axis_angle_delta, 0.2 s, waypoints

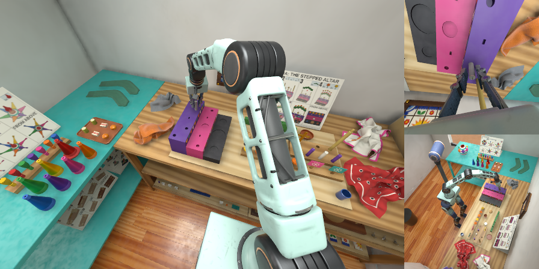R 611 389 181, 23 13 -96, -49 87 0, 25. Base. Camera -8 158 751, 59 19 -79, 30 -95 0

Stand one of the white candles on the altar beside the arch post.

position: 0.0 0.0 0.1; rotation: 0.74 -0.68 -0.01 0.1; gripper: 3.2
base: 0.0 0.0 0.0
